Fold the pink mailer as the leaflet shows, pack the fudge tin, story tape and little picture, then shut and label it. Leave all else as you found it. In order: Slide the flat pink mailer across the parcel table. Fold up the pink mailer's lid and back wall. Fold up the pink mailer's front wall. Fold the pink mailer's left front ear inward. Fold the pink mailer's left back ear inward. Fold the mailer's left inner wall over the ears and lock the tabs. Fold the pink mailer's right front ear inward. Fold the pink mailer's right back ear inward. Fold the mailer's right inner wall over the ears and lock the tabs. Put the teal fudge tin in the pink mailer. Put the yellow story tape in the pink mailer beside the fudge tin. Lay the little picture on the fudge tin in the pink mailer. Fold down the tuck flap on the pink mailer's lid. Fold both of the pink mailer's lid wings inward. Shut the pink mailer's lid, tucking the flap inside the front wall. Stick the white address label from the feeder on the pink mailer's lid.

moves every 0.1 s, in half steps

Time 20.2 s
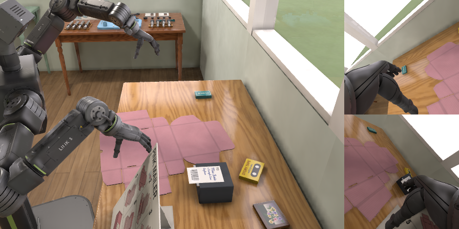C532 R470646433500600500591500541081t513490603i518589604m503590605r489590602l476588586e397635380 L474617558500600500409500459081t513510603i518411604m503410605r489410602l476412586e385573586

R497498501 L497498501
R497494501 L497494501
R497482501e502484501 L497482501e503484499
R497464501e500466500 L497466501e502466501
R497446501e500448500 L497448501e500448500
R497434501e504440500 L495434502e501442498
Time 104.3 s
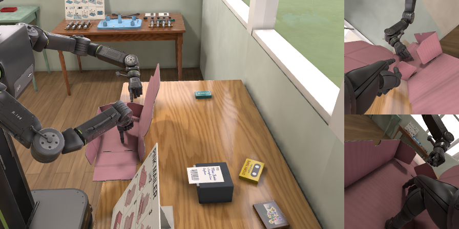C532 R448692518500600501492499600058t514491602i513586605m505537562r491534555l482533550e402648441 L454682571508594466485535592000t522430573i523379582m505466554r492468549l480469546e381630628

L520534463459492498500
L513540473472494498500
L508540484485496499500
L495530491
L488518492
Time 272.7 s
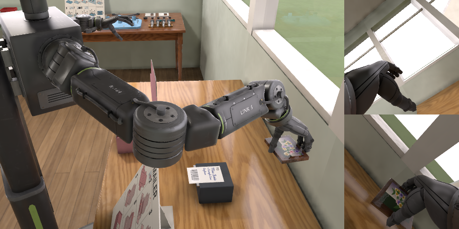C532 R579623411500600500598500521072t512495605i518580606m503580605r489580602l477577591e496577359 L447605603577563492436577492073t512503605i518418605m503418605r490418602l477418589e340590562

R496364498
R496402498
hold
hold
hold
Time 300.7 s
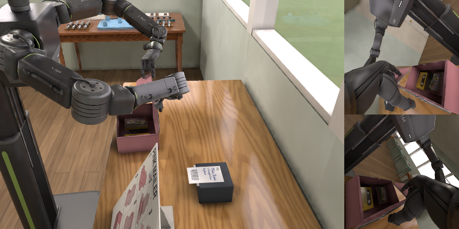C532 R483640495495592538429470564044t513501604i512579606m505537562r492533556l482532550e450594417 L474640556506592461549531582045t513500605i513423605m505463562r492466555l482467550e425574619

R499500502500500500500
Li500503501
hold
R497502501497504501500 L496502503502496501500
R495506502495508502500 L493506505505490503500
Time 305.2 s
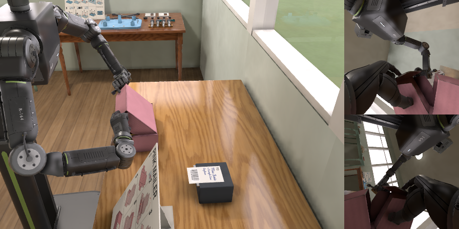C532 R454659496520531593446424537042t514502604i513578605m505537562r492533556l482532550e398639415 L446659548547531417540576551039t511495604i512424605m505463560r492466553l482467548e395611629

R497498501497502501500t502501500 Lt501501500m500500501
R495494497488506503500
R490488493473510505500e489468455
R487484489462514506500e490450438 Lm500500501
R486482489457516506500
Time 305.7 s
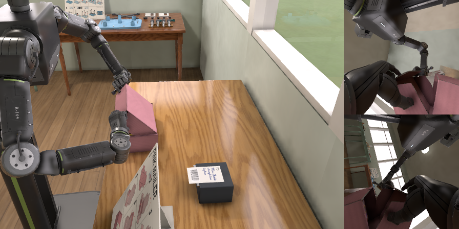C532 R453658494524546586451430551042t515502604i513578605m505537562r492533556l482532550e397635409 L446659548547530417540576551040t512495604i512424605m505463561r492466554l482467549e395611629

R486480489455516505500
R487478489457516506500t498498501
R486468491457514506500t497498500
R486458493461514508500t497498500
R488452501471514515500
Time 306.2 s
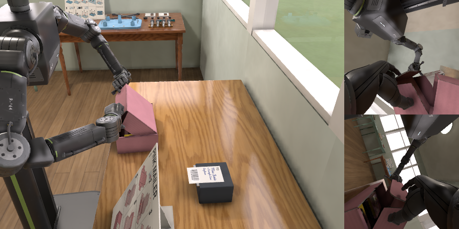C532 R451653492529571564461448576043t513501604i513578605m505537562r492533556l482532550e399620396 L446659548547530417540576551040t512496604i512423605m505463561r492466554l482467549e395611629

R495454511480516524500
R500464518486518533500
R505476522490520540500
R507486523491522542500
R508490524490522544500
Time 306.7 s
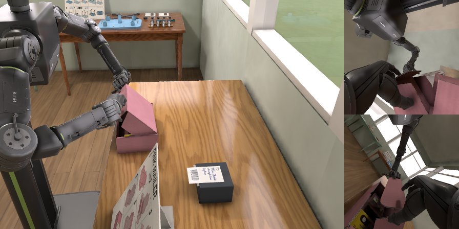C532 R451647496517583553485449585043t513501604i513578605m505537562r492533556l482532550e406612393 L446659548547531417540576551040t512496604i512423605m505463561r492466554l482467549e395611629

R508490524488520543500
R508490524488520543500
R508490526488520543500e541502517
R509490527489522541500
R509488527489522541500
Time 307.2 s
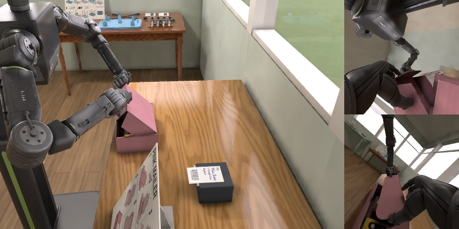C532 R452646501498590544512456589043t513501604i513578605m505537562r492533556l482532550e414612396 L446659548547531417540576551040t512496604i512423605m505463561r492466554l482467549e395611629

R510488525489522541500
R508490524488522543500
R509494522488522543500
R507500519487524540500
R505508513488524539500
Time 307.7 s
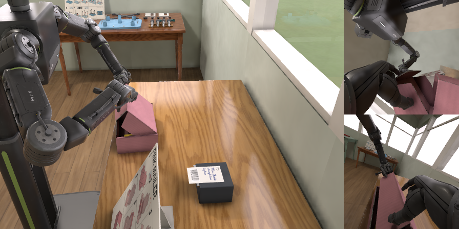C532 R454645505477589538538472588043t513501604i513578605m505537562r492533556l482532550e421615402 L446659548547531417540576551040t512496604i512423605m505463561r492466554l482467549e395611629

R502516505486526538500
R500524500486526538500
R501524498491516529500
R504522502500504518500 L499500497502498501500
R502516501504496506500 L495494497513494506500
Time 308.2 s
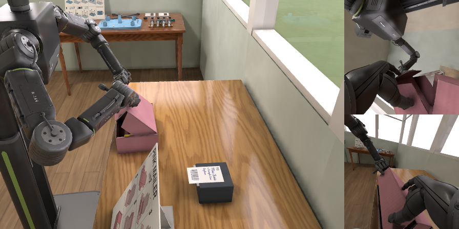C532 R454649506463585537552487584044t513501604i513579605m505537562r492533556l482532550e423617404 L446659548547531418540576551040t512496604i512423605m505463561r492466554l482467549e395611629

R500510500504496502500 L491486500525490512500
R498504499i499499500 L488480501536488517500
L486478502540486519500
L485480504541484520500t500504500i500498500m500500501r500500502l500500501
Ri500498501 L484480506541484520500i500497500
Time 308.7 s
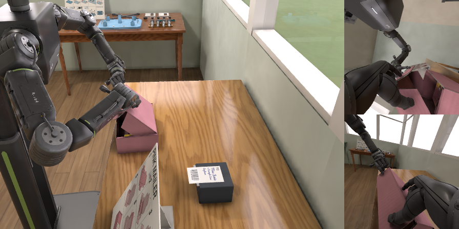C532 R454650506462584538551486585045t513501604i512579605m505537562r492533556l482532550e423618405 L444656549549557434525564573042t512497604i512424605m505463562r492466555l482467549e389601635

L484472510540486519500l500500501
Rt499500500 L485462517536488517500
L505448527531490519500
Ri500498500 L529440532524492523500
Ri500497500 L558446528523494531500
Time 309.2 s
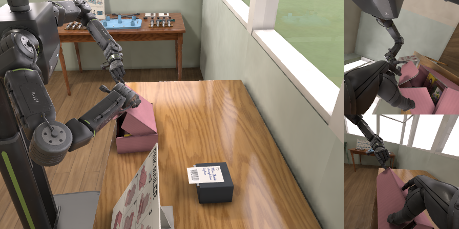C532 R454650506462585538551486585045t514500604i512579605m505537562r492533556l482532550e423618405 L445648554543577453511547588045t512500604i512422605m505463562r492466556l482467550e384588639

Rt498500500 L576458517523494535500
Re501500498 L589472505526492539500e608428474
Rt498501500 L595482492527492540500e627420457
L595496468528492538500e645424434
L596510440526492535500
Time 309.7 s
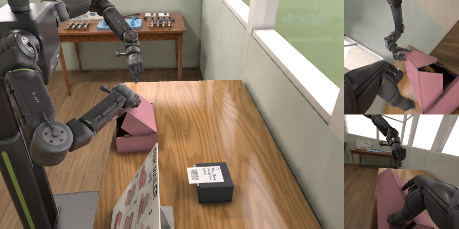C532 R454650506462585537552486585045t514500604i512578605m505537562r492533556l482532550e423618405 L463645554521593471496531595045t512500604i512422605m505463562r492466556l482467550e405574633

Rt497502500 L588526414522494528500
L580538394518494522500
L571544385516496521500
L569548380515496519500
Rt496502500 L569548380513496519500
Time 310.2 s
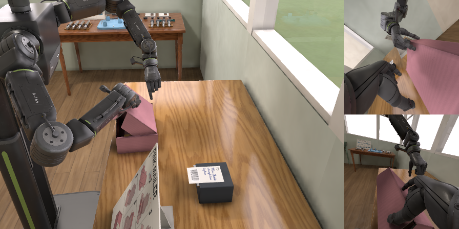C532 R454650506462585537552486585045t513500604i512578605m505537562r492533556l482532550e423618405 L479653533505599485489516598045t512500604i512422605m505463562r492466556l482467550e434569609

L568550382512496517500
L565552385512496517500
Re501502503 L557556392510496516500e548572368
L534566416507496512500e526588404
Rt496502500 L509576444e509598444
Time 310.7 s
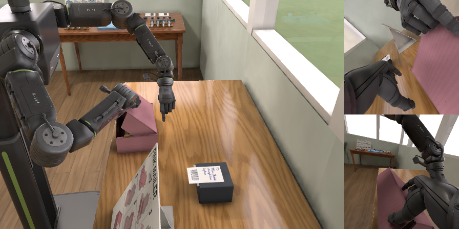C532 R454650506462584538552486584044t513501604i513579605m505537562r492533556l482532550e423618405 L491665512493600493485506599045t512500604i512422605m505463562r492466556l482467550e447580580

L487584472501498503500e497594474
Rt497502500 L477584489500498500500e492584489
L479560497e490558497
Rt498502500 L487532500
Rt499502500i501497501
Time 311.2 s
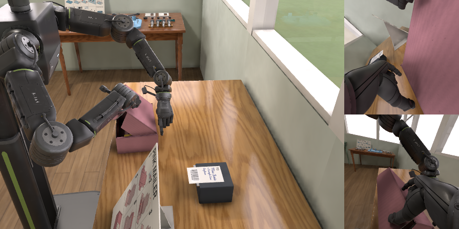C532 R454650506462585537552486585044t513501604i512578605m505537562r492533556l482532550e423618405 L488678509492599494484505599045t512500604i512422605m505463562r492466556l482467550e446594577

hold
Rt500502500 L497500501
hold
R495504502501498494500t500501500 L496498500
R488510501504496482500i500496500 L491498500
R481516502506492470500t500501500 L487498500
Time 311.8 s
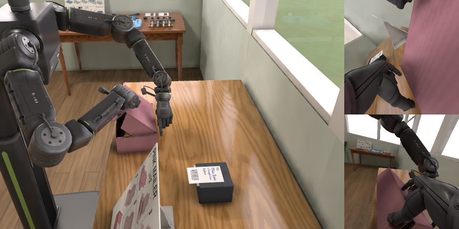C532 R454651506466586538550482585043t515501604i513578606m505537562r492533556l482532550e422618404 L488678509492600494484505599045t512500604i512422605m505463562r492466556l482467550e446594578

R481520502507490461500 L484498501
R483520503507488457500 L484498501
R488520503508486455500i500498500
R489520504506484454500t498503500i500499500
R491520505506484454500
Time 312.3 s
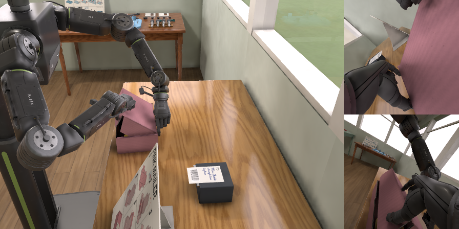C532 R452654506487591540536466587043t517501604i512576605m505537562r492533556l482532550e417618402 L486678509493600494484505599045t512500604i512422605m505463562r492466556l482467550e446593579

R491516505505486462500 Lt501500500
R494510504503492475500i500501500
Rt497503500
R498502504500498496500i501501500
Ri501501500
Rt496503500
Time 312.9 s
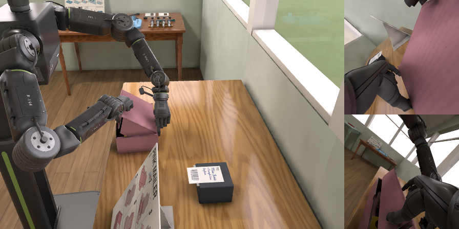C532 R452657506500591542524459588043t517501604i512578605m505537562r492533556l482532550e415618401 L486678509492600494484505599045t512500604i512422605m505463562r492466556l482467550e446593579

R498502504 Lt502499501
R492510503502500492500i501501501
R486520502503500484500t496503501
R481528502503500475500 Lt502499500
R479532501504500473500t496504501
